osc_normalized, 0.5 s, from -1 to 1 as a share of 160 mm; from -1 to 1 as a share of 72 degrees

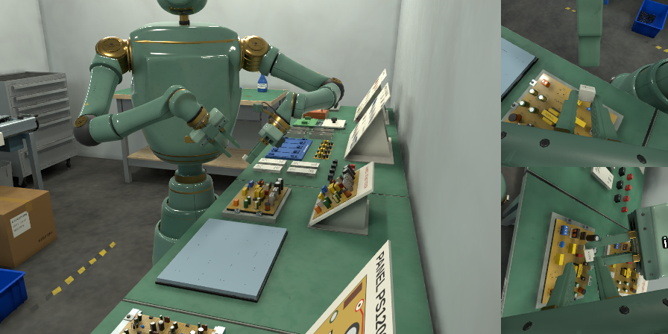R 397 85 964, 0 70 -72, 0 72 70, 27. L 402 140 931, 0 -66 -75, -97 18 -16, 19. Base. Camera 1541 -161 1306, -91 24 -32, 26 97 0

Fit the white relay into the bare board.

[-0.001, 0.006, -0.018, 0.000, 0.000, 0.000, 0.51, -0.025, -0.052, -0.013, -0.033, 0.106, 0.103, 0.74, 0.000, 0.000, 0.000]
